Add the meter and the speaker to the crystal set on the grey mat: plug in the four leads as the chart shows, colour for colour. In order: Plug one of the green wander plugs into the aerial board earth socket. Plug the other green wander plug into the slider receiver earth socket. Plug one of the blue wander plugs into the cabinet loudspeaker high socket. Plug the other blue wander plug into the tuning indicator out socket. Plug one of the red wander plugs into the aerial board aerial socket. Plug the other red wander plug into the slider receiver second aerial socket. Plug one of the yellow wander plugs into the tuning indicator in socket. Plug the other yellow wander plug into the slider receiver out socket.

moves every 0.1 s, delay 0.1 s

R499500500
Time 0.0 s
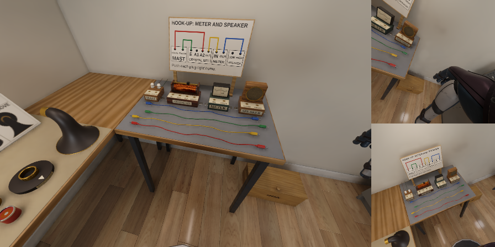C543 R589563296500600500560500580080t513490603i518589604m503590605r489590602l476588586e597516213 E537543

R499497500
R499490500e500491499
R499482500e500482500
R498475500e500476500
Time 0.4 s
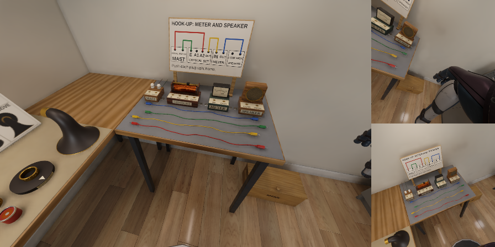C543 R589563296500600500560500580080t513490603i518589604m503590605r489590602l476588586e597515213 E537543

R498471500e499475499
R499473500e500477499
R499476500e500478500
R499479500e501479500
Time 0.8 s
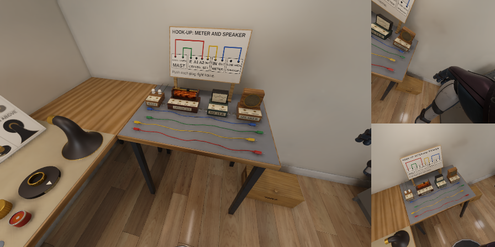C543 R589562296500600500560500580080t513490603i518589604m503590605r489590602l476588586e597516213 E537543

R499479501e500478500
R499484500e501480500
hold
hold
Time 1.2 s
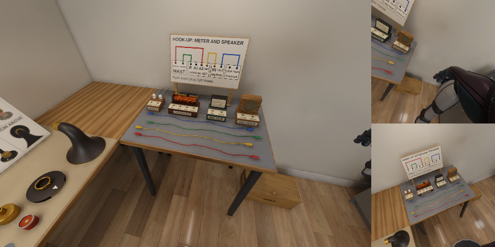C543 R589563296500600500560500580080t513490603i518589604m503590605r489590602l476588586e597516213 E537543

hold
hold
R498498501
hold
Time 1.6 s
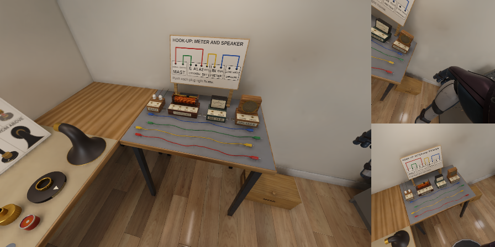C543 R589563296500600500560500580080t513490603i518589604m503590605r489590602l476588586e597516213 E537543

B500500502
B502499507
B504498514
B506497522
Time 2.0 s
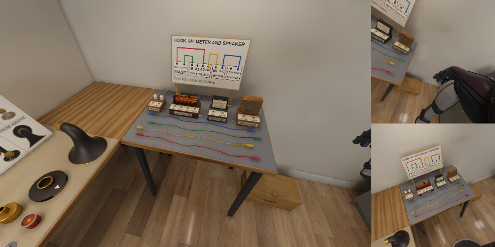C543 R589563296500600500560500580080t513490603i518589604m503590605r489590602l476588586e597516212 E537543

B507497530
B509496537
B511495543
B513494550
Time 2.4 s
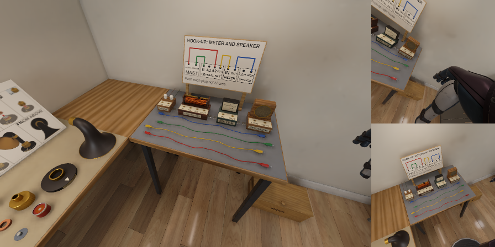C543 R589563296500600500560500580080t513490603i518589604m503590605r489590602l476588586e597516211 E537543

B515494556
B516493563
R499500501 B517493568
B519492573
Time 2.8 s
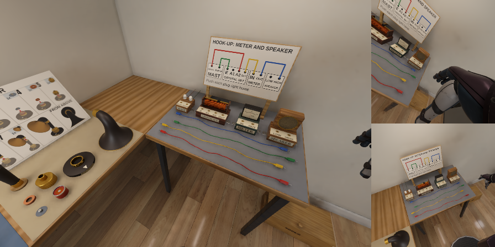C543 R589563296500600500560500580080t513490603i518589604m503590605r489590602l476588586e597516213 E537543

B520492577
B521491579
B521491583
B522491585
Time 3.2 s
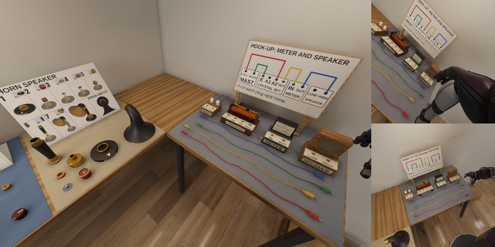C543 R589563296500600500560500580080t513490603i518589604m503590605r489590602l476588586e596516209 E537543

B522491587
B523491587
B523491587
B523491586
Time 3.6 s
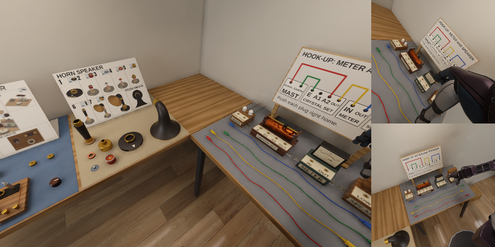C543 R589563296500600500560500580080t513490603i518589604m503590605r489590602l476588586e596516209 E537543

B522491585
B521492583
B520492580
B520492576
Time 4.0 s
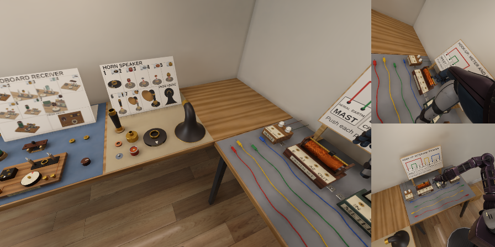C543 R589563296500600500560500580080t513490603i518589604m503590605r489590602l476588586e596516209 E537543

B519492573
B517492568
B516493563
B515494557
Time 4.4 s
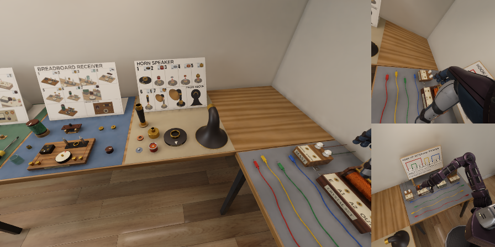C543 R589563296500600500560500580080t513490603i518589604m503590605r489590602l476588586e596516210 E537543

B513495551
B511495544
B509495537
B508496531
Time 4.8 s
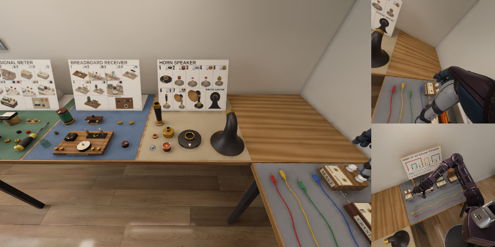C543 R589563296500600500560500580080t513490603i518589604m503590605r489590602l476588586e596516211 E537543

B506497523
B504498515
B502499507
hold
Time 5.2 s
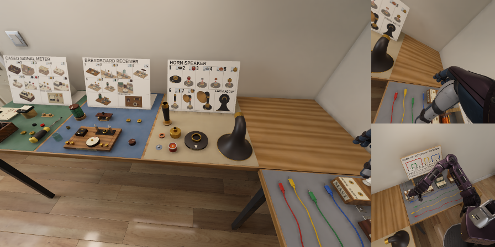C543 R589563296500600500560500580080t513490603i518589604m503590605r489590602l476588586e597516212 E537543

hold
hold
hold
E497500
E482501
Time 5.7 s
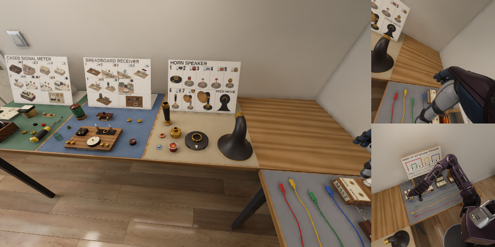C543 R589563296500600500560500580080t513490603i518589604m503590605r489590602l476588586e597516213 E537543

E456503
E423506
E391508
E365510
